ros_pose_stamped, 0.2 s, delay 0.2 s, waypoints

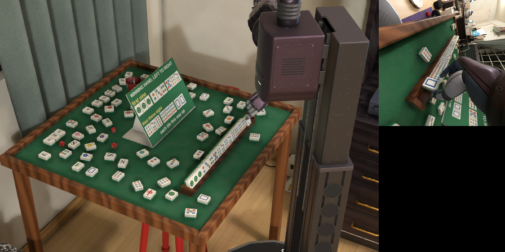R 59 -362 66, 44 -31 -84, 58 82 0, 24, tips 13 13 105, 12 62 106, 6 37 53, -9 35 48, -18 35 44. Base. Camera 475 1558 1367, -8 -82 -57, -100 10 0
pose: {position: {x: 0.0592, y: -0.3617, z: 0.0663}, orientation: {x: 0.291, y: 0.914, z: -0.086, w: 0.269}}
gripper: {position: 0.0244}
thumb: {thumb_x: 0.0127, thumb_y: 0.0127, thumb_z: 0.1046}
index: {index_x: 0.0123, index_y: 0.0624, index_z: 0.1057}
middle: {middle_x: 0.0058, middle_y: 0.0371, middle_z: 0.0533}
ring: {ring_x: -0.0085, ring_y: 0.0347, ring_z: 0.0480}
little: {little_x: -0.0182, little_y: 0.0348, little_z: 0.0435}
base: {forward: 0.0000, left: 0.0000, turn_left: 0.000}

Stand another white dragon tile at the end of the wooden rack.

pose: {position: {x: 0.0868, y: -0.4151, z: 0.0849}, orientation: {x: 0.464, y: 0.875, z: -0.018, w: 0.135}}
gripper: {position: 0.0325}
thumb: {thumb_x: 0.0128, thumb_y: 0.0082, thumb_z: 0.1044}
index: {index_x: 0.0124, index_y: 0.0701, index_z: 0.1055}
middle: {middle_x: 0.0048, middle_y: 0.0364, middle_z: 0.0619}
ring: {ring_x: -0.0085, ring_y: 0.0337, ring_z: 0.0540}
little: {little_x: -0.0182, little_y: 0.0328, little_z: 0.0483}
base: {forward: -0.0006, left: -0.0001, turn_left: 0.000}
